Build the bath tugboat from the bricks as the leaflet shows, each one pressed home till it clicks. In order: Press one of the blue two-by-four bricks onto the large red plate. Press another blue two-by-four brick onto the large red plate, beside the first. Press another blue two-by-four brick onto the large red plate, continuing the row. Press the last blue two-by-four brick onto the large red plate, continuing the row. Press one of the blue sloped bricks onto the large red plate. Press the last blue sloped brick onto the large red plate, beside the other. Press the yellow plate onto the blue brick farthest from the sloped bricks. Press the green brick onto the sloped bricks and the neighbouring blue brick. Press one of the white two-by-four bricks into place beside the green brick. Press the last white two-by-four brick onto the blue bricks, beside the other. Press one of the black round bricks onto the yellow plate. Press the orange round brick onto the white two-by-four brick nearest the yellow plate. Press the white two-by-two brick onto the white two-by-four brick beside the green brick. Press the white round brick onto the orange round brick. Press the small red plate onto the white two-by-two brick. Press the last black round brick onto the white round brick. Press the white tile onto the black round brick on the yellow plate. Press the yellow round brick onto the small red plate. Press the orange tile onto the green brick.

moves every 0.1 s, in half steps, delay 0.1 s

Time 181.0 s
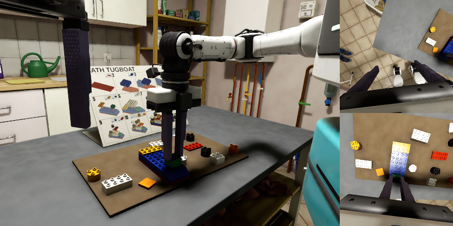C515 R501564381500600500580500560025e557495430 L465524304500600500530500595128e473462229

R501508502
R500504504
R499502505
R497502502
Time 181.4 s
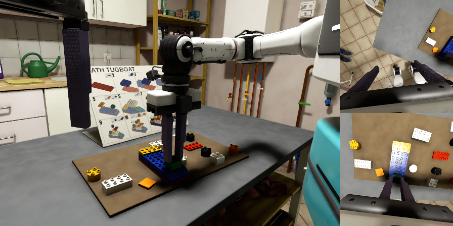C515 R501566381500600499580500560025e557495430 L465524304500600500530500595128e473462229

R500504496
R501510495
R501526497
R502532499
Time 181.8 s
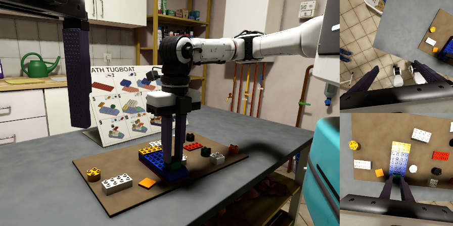C515 R500566381500600500580500560025e557495430 L465524304500600500530500595128e473462229

hold
hold
R502514499
R502502499500500500510
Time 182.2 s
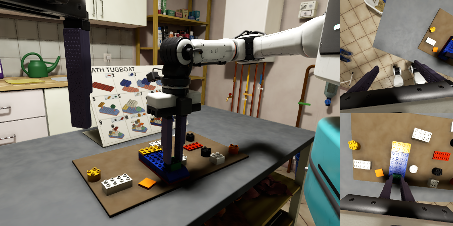C515 R501567381500600500580500560025e557496430 L465524304500600500530500595128e473462229

R502500499500500500509
hold
hold
R500496500
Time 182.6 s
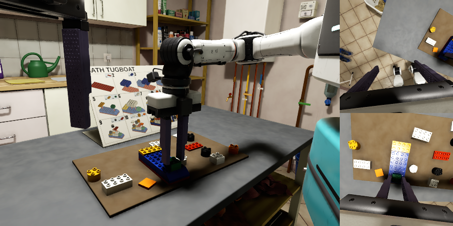C515 R501567381500600500580500560035e557496430 L465524304500600500530500596128e473462229

R497484499
R494472497500500500536e493482500
R478474490
R456482480
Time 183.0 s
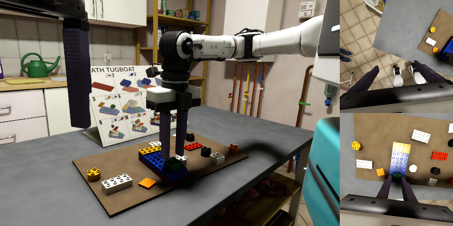C515 R500563380500600500580500560034e556494430 L465524304500600500530500595128e473462229

R431494469500498500500
R412504461
R406516458500498500500
R411526459500496500500
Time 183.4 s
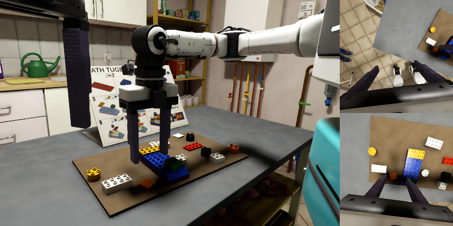C515 R484562373500600500580500561070e542494424 L465524304500600500530500595128e473462229

R427532466
R444532475
R466524485
R484514493
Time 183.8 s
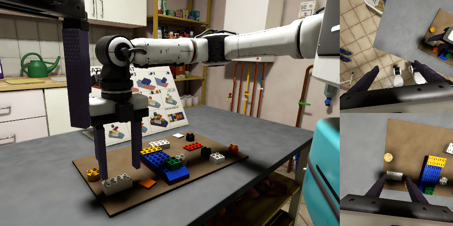C515 R470569366501600500579499562070e528497413 L465524304500600500530500595128e473462229

R495506499
R498502501
hold
hold
R500510500
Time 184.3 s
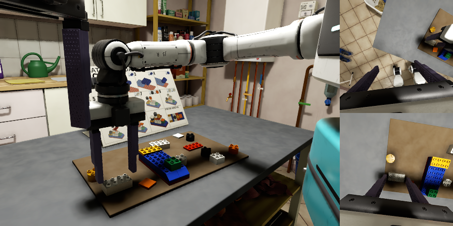C515 R468570366500600500579500562070e527498412 L465524304500600500530500595128e473462229

R500520500
R500518500
R500508500
R500502500
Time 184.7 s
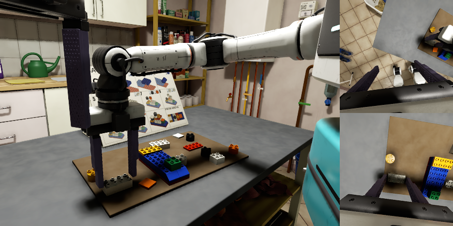C515 R468573366500600500579500562070e527499412 L465524304500600500530500595128e473462229

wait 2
R500500500500500500460
R500500500500500500460
R500500500500500500460
R500500500500500500460
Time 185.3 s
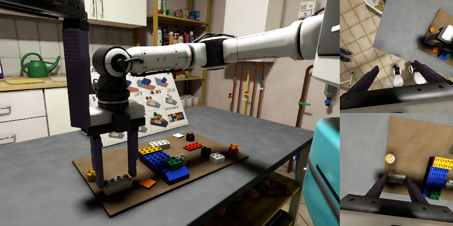C515 R468573366500600500579500562058e527499412 L465524304500600500530500595128e473462229

R500500500500500500490
R500500500500500500490
R500490500500500500490
R501474502
R513454511
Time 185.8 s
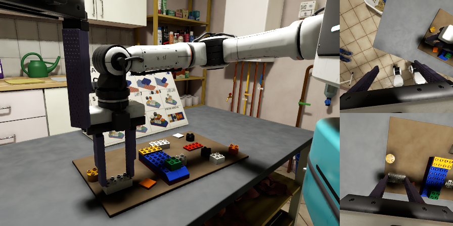C515 R468572366500600500579500562057e527499412 L465524304500600500530500595128e473462229

R533440525
R556440548500502500500
R579450567
R586468572499502498500
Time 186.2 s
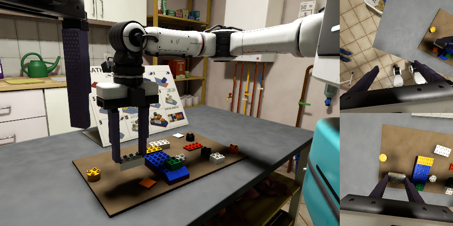C515 R477559373499600500579500561057e534494419 L465524304500600500530500595128e473462229

R583490567499504498500
R566514554
R544534535
R524536521
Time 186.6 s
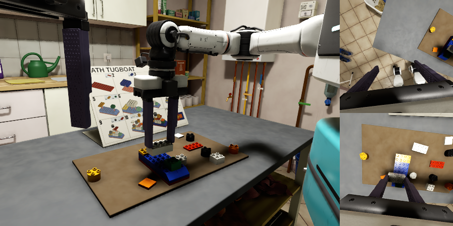C515 R493559387499600500580501560057e554493429 L465524304500600500530500595128e473462229

R510524508
R504512502
R500504500
hold
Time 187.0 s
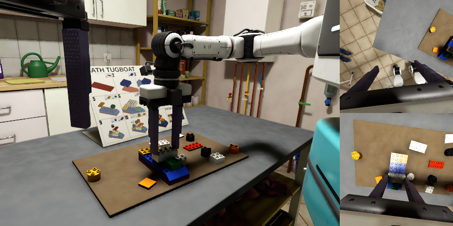C515 R495563388500600500580500560057e557494431 L465524304500600500530500595128e473462229

hold
R502506496
R506514494e500496500
R504514495
R500506496
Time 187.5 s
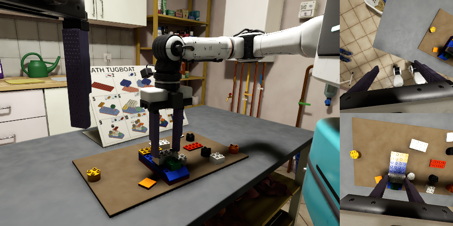C515 R496565388500600500580500560057e557494431 L465524304500600500530500595128e473462229

R501504495
R504504495
R503502501
R501506506
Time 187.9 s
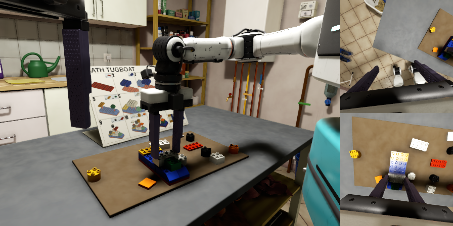C515 R496566387500600500580500560057e557494431 L465524304500600500530500595128e473462229

R500518504
R501532502
R500534500
hold
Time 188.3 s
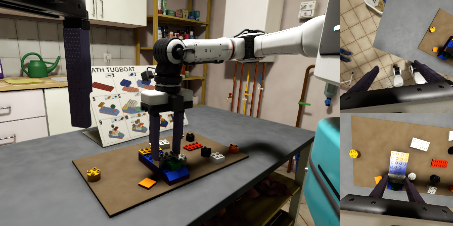C515 R496567387499600500580501560057e557495431 L465524303500600500530500595128e473462229

R501526502
hold
R501524502
R501514502
R501502502499500498510
R501500502499500498509
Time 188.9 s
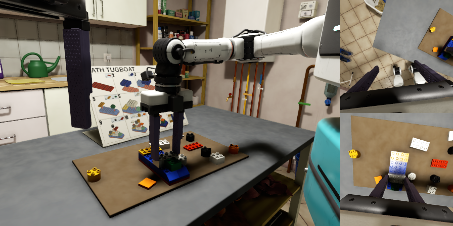C515 R496567387500600500580500560057e557495430 L465524304500600500530500595128e473462229

hold
hold
hold
hold
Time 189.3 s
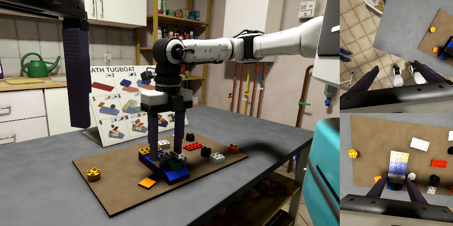C515 R496567387500600500580500560066e557495431 L465524304500600500530500596128e473462229

R499496498
R498484501
R499474505501502502504
R496476525
